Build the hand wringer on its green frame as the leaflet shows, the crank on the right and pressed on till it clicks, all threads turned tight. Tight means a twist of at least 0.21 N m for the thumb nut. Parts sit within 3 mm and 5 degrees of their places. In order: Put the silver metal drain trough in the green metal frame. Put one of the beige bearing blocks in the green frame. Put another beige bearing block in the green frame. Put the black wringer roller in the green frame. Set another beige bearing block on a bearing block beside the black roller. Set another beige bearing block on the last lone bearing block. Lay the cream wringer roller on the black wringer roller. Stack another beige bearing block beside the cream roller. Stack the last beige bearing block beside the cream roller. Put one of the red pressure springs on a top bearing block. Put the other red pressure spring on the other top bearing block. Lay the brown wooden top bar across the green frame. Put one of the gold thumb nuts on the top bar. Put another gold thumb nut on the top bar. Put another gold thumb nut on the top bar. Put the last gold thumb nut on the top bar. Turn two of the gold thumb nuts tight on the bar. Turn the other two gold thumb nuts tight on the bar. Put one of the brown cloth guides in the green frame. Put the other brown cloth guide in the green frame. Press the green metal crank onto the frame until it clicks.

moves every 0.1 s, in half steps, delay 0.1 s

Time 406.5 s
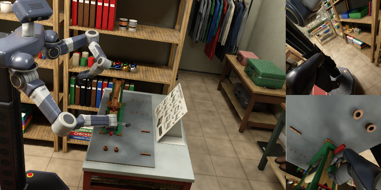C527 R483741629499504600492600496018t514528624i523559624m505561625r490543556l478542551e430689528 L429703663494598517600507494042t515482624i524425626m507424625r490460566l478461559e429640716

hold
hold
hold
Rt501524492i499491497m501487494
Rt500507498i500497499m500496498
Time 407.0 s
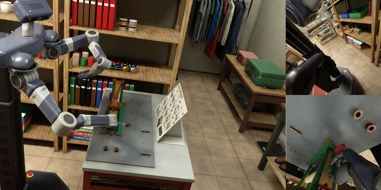C527 R483741629499504600492600496018t513527624i523559624m506561625r490543556l478542551e430689528 L429703663494598517600507494042t515482624i524425626m507424625r490460566l478461559e429640716

Rt500499500i500501500m500501500
Rt500498500i500502500m499502500
Rt500497500i499503500m499503500
Rt500496500i500504500m500505500
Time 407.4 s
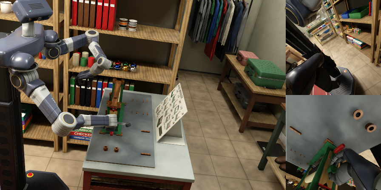C527 R483741629499504600492600496023t513525624i523562624m505564625r490543556l478542551e430689528 L429703663494598517600507494042t515482624i524425626m507424625r490460566l478461559e429640716

Rt501491500i500513501m501513500r500499502l500500503
Rt501494500m501510500r500498506l501498505
Rt501497500r500498504l501497505
Rt501500500i501503500m501501500r500498506l501498504
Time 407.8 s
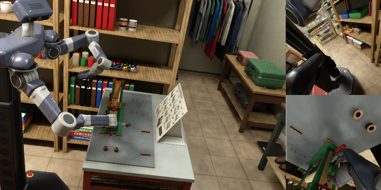C527 R483741629499504600492600496042t514518624i523574625m505575625r490541560l479540555e430689528 L429703663494598517600507494042t515482624i524425626m507424625r490460566l478461559e429640716

R496500494r500499505l500500503
R497500474l500500502
R498498450l500500502
R497490434r500500501
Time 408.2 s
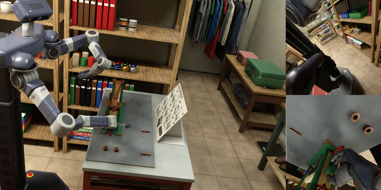C527 R483741622499504600492600496042t515518624i524575625m506575625r490540565l478539559e427690525 L429703663494598517600507494042t515482624i524425626m507424625r490460566l478461559e429640716

R498482428e478488460
R499472426
R497464434
R498468450
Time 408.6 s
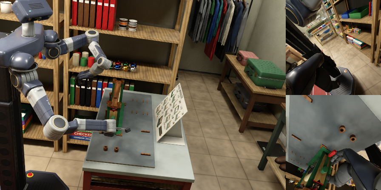C527 R483736608500504600492600496042t515518624i524575625m506575625r490540566l478539559e421687515 L429703663494598517600507494042t515482624i524425626m507424625r490460566l478461559e429640716

R498478468
R498490486
R499496497
hold
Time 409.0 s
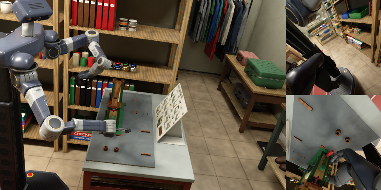C527 R484733603499504600492600496042t515518624i524575625m506575625r490540566l478539559e420686513 L429703663494598517600507494042t515482624i524425626m507424625r490460566l478461559e429640716

hold
hold
hold
hold
